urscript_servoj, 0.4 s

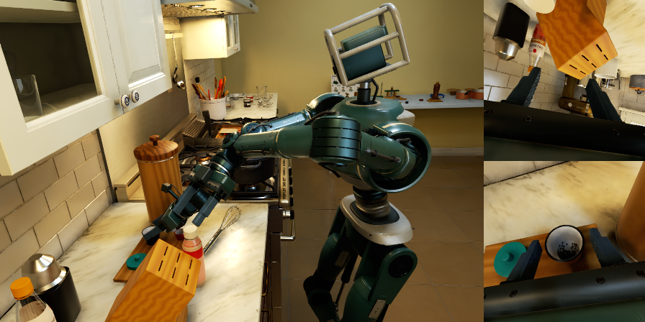R joints 86 -10 -122 42 -131 55 96, 716 -7 976, 79 -20 -57, -25 -97 0, 71. L joints 121 35 -121 106 -122 87 110, 572 254 1169, 65 50 -57, -62 79 -1, 68. Torso joints 465. Base. Camera 506 925 1565, -10 -92 -38, -99 13 -6
servoj([1.4998, -0.1727, -2.1325, 0.7248, -2.2824, 0.9555, 1.6747]) # right
rq_move(91) # right
servoj([2.1160, 0.6145, -2.1038, 1.8562, -2.1354, 1.5241, 1.9117]) # left
rq_move(98) # left
set_torso([0.465])
set_base([0.000, 0.000, 0.0000])

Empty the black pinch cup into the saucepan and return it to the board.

servoj([1.4819, -0.1806, -2.1276, 0.6921, -2.2901, 0.9403, 1.6627]) # right
